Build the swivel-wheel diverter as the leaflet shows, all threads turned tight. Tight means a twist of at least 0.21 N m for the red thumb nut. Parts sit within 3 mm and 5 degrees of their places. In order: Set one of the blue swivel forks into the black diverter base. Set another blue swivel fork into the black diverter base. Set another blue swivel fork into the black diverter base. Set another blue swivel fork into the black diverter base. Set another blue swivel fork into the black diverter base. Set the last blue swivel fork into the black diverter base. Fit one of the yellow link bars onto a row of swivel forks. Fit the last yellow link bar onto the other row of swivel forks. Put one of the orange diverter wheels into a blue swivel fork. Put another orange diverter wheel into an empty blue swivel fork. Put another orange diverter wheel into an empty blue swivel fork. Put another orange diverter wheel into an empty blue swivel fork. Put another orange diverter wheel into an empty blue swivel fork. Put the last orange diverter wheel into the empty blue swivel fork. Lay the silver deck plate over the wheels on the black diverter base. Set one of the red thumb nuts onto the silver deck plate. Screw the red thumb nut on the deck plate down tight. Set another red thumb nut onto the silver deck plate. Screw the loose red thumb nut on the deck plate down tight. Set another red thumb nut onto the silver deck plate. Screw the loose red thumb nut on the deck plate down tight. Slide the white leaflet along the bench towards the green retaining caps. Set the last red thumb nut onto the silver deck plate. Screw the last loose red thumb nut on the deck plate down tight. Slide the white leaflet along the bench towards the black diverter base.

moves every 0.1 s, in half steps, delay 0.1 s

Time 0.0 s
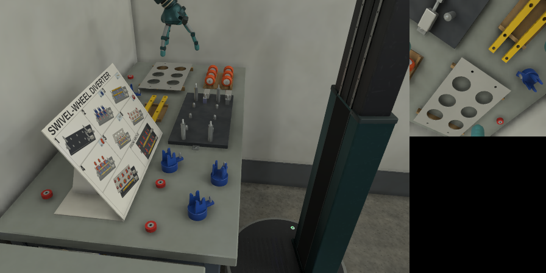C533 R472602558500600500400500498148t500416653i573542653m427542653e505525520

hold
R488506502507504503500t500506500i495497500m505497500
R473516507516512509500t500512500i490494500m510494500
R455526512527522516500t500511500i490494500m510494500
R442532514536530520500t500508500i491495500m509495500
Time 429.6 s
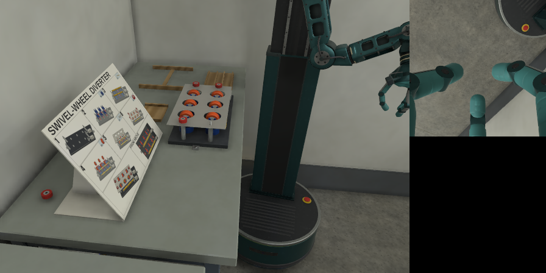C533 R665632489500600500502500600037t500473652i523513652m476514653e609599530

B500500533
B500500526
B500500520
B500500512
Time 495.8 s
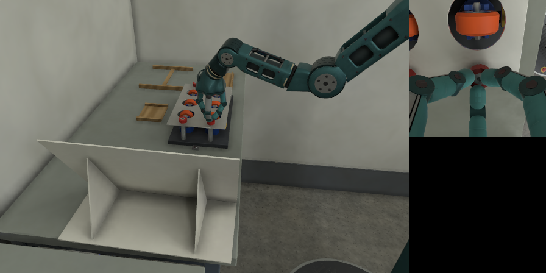C533 R506635478499600500575501434009t500487652i511506651m489506652e581586443

R502524498497608496500
R500522498499614496500
R500522498500616498500i501501502m499500502
R500520498502608498500
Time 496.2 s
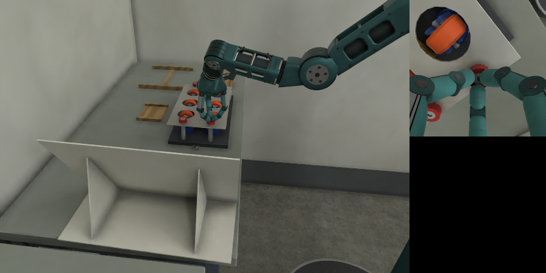C533 R507635478499600499509499400008t500487652i511506651m490506651e573579442

R500508498501568496500
R500494500501520496500i502501503
R500494500500462498500m497502503
R502494500500418500500i502501502m497502502
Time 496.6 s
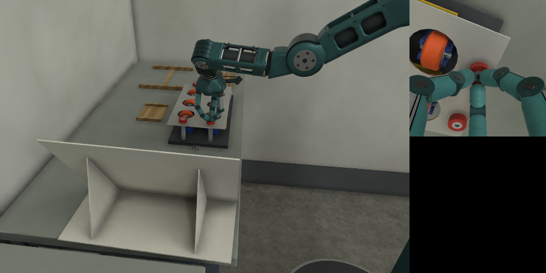C533 R506635478500600500475500403009t500487652i511506653m489506653e565571443

R508496499500396500500i501500500m500500499
R506498501502390500500i500500499
R502500502502388502500
R498504502500396502500
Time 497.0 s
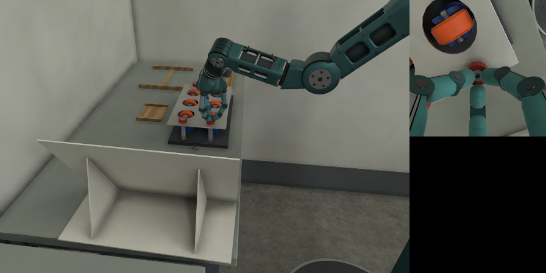C533 R507634477500600500548500412009t500487652i512507653m489506653e576582442

R498516502500434500500
R500526502500482500500
R504524499500540500500
R504524499500586498500
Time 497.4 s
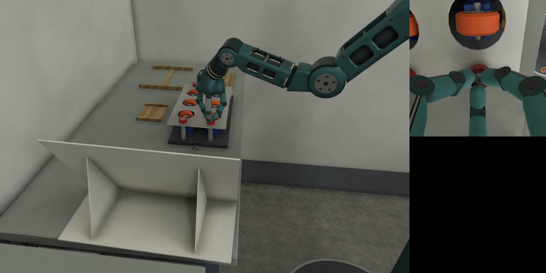C533 R506635478499600500575501434009t500487652i511506652m489506652e581586443

R500524498497608496500
R498522498499614496500
R498522498500614498500m498501502
R500522500502608498500
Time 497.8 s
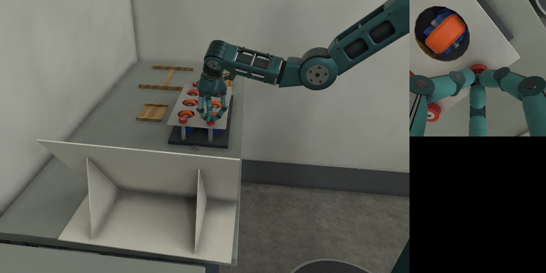C533 R507635478499600500510500400007t500487652i510506651m490506651e573579442

R500520500502570498500i503502503m497502503
hold
R500520500500508498500
Ri503502504m496503504
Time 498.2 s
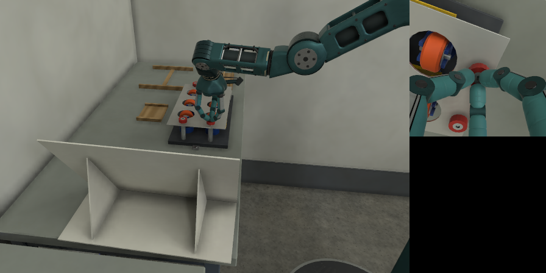C533 R507635478499600500470500405006t500487652i510506651m491505651e564570443

Ri504502504
R500520500m495503504
R500508500i505503503m494503503
R500498500500494498500i505503503m493504503
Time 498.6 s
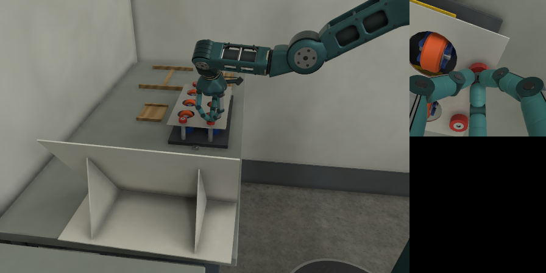C533 R507635478499600500469500405006t500487652i509505652m491505652e564569443

R500496500500456498500
R502496498502416500500i505503502
R506498499502396500500m501500499
R506500501502392500500i502501501m503498498
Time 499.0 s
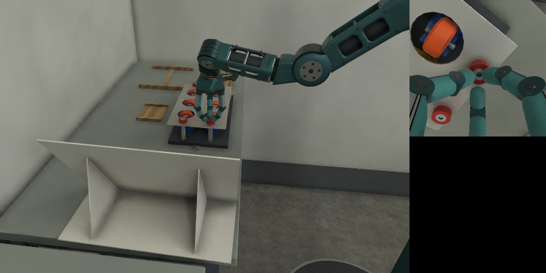C533 R506634477500600499509499400014t500487652i514508654m485509655e570577442

R503500504500392500500i499499499
R500504502500398500500i497498498m502499499
R498516502500436502500
R500526502500482502500
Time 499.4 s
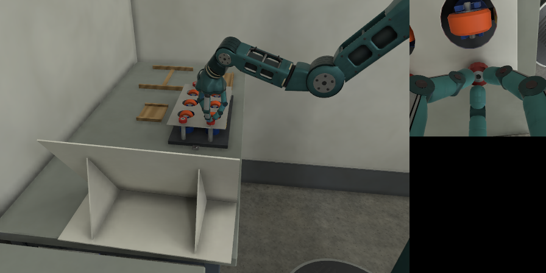C533 R506635478500600500574500433011t500487652i513507653m488507653e580585443

R502526500500540500500i499499500
R502526498499584496500
R500524498499606496500m501500500
R500524500499612496500m500500501
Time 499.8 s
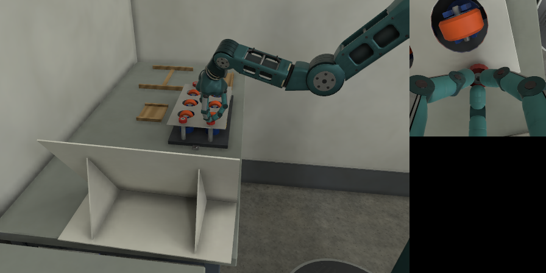C533 R507635478499600500547500412008t500487652i510506652m489506652e578584442

R500524500500614498500
R500520500500606498500
R500508500502568498500
R500496500501522496500
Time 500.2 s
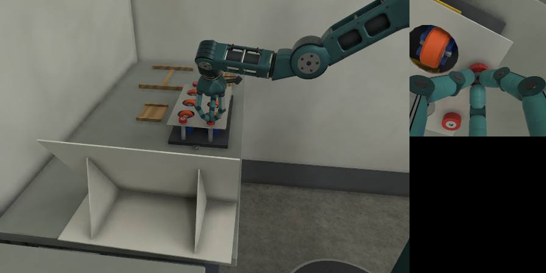C533 R507635478499600499475499403007t500487652i510506651m490506651e566572443

R500494500502464498500i502501502m498501502
R502494500500418500500
R506496499500396500500m499500500
R506496501502392500500i500500499
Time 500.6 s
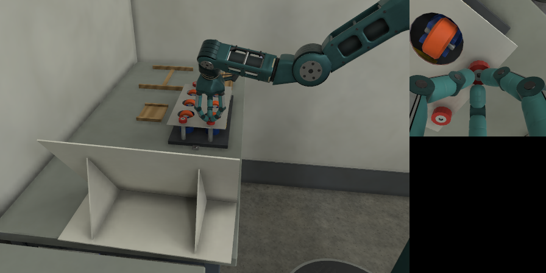C533 R506635477500600499509499400009t500487652i511506653m489507653e570577442

R502500502502390500500i500500499
R500504502500398500500
R498516502500436502500
R500526502500482502500
